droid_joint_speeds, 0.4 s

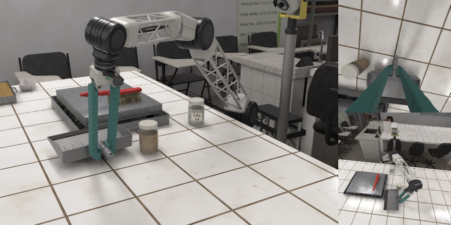R joints -32 43 46 -12 96 -67, 946 444 57, 3 -23 -97, 99 14 -1, 18. Torso joints 102. Camera 1247 1643 609, -40 -86 -33, -91 42 -1

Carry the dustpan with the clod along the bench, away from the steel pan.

[-0.10, 0.07, -0.19, 0.24, 0.02, -0.17, 0.99, 0.000]
